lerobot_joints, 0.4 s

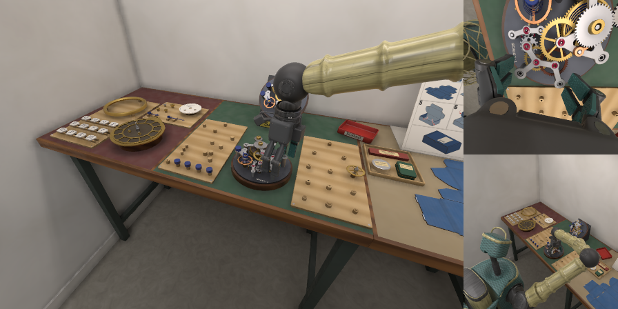R joints 133 30 57 114 -58 -70 5, 624 -43 61, -1 -1 -100, 89 -46 0, 96. Torso joints 457. Base. Camera 136 15 451, 78 14 -61, 17 -99 0
{"j1.pos": 132.7, "j2.pos": 29.8, "j3.pos": 57.4, "j4.pos": 114.3, "j5.pos": -58.1, "j6.pos": -70.5, "j7.pos": 5.2, "grip.pos": 86, "t1.pos": 457.1, "forward.pos": 0.0, "left.pos": 0.0, "turn_left.pos": 0.0}

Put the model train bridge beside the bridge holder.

{"j1.pos": 132.7, "j2.pos": 29.8, "j3.pos": 57.2, "j4.pos": 114.3, "j5.pos": -58.3, "j6.pos": -70.2, "j7.pos": 5.3, "grip.pos": 71, "t1.pos": 457.2, "forward.pos": 0.0, "left.pos": 0.0, "turn_left.pos": 0.0}
